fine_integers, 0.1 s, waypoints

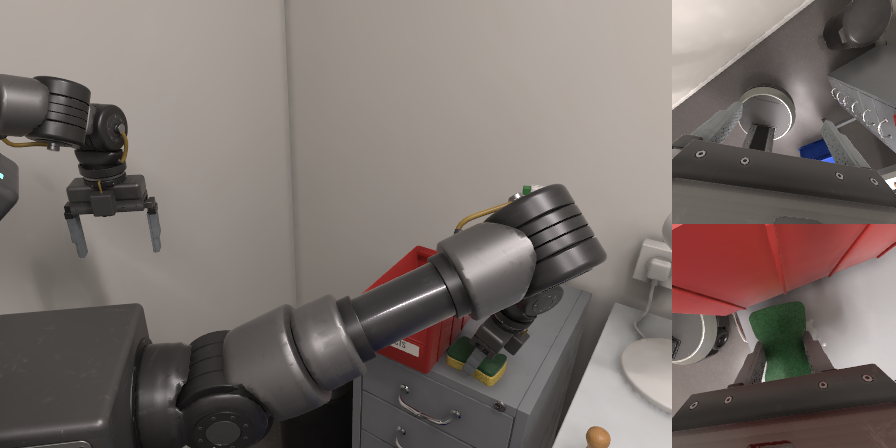R 333 -690 760, 27 22 -94, 63 -77 0, 49. L 452 -68 988, 0 0 -100, 0 -100 0, 110. Camera -371 -316 1417, 88 -14 -45, -15 -99 0
33323,-68985,76005,-28113,-10024,-4987,4877,45200,-6834,98812,-31408,-18,15,11000

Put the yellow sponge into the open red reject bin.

30043,-71315,75780,-28224,-9782,-4913,4744,45200,-6891,98850,-31409,-5,8,11000
